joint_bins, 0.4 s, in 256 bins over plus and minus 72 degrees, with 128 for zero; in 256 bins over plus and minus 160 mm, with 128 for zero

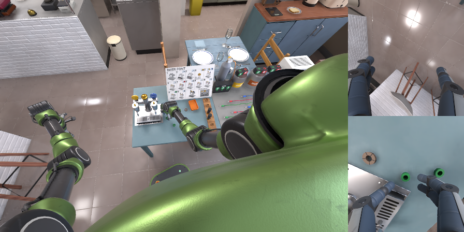R joints -1 13 57 16 -34 155, 567 -198 832, -4 -1 -100, -96 -26 4, 48, tips 0 -33 146, 12 32 147, -12 32 147. L joints 18 36 57 -13 -103 -16, 688 442 1045, 45 16 -88, -89 4 -45, 126, tips 0 75 145, 12 -74 147, -12 -74 147. Torso joints 831. Base. Head -27 63. Camera 92 -27 1816, 40 -20 -89, -45 -89 0

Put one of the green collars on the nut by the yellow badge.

128 134 110 134 140 121 42 128 136 124 128 121 125 128 123 125 128 128 128 128 128 128 255 128 128 128 128 128 128 128 128 128 128 128 128 128 128 128
